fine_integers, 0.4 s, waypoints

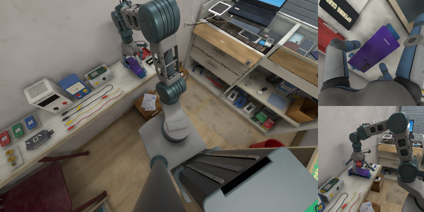R 572 37 902, 0 0 -100, -26 97 0, 82, tips 0 -51 158, 125 0 138, 0 51 158, -125 0 138. Base. Camera -8 137 1452, 36 -18 -92, -45 -89 0
57176,3653,90212,4043,-31111,-5,8233,0,-5066,15762,12465,0,13754,0,5067,15777,-12466,0,13752,0,0,0

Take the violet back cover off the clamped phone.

57302,4019,88282,4044,-31137,-10,8286,0,-5089,15765,12494,0,13799,0,5107,15781,-12494,0,13799,20,0,1
